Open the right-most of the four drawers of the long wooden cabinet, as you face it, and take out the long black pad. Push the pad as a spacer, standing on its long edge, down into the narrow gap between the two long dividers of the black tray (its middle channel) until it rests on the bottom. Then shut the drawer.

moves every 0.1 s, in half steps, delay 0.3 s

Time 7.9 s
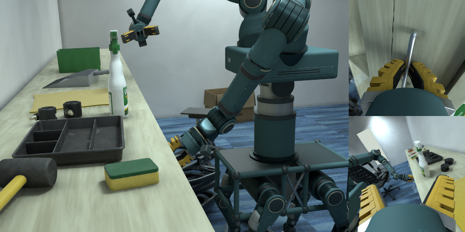C514 R466522649511507401403521490087e508451717 L490606531419556483445417490007e568509512

L595504516
L608504518
L609504517
L610504519
L610504519
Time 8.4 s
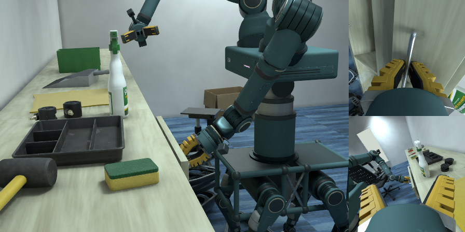C514 R466522649511507401403521490087e507451717 L508606534418555483446417491006e579508509

L610504519e577504497
L608504518
L609502517
L609502517
L609502517
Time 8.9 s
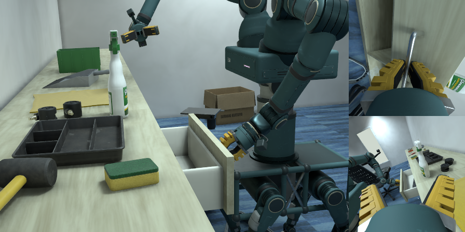C514 R466522649511507401403521490087e507451717 L536606539418555483446417491006e598508507

L609502517
L606502517
L604502516
L585502513
L563502511
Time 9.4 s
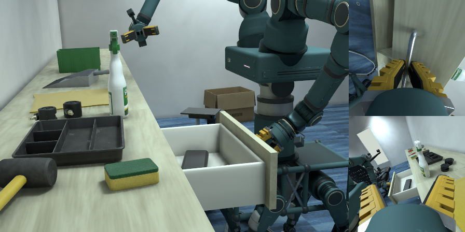C514 R466522649511507401403521490087e508451717 L563606543418555484446417491006e616507509

L535502505
L517502502
L508502501
hold
L507502499500498500530
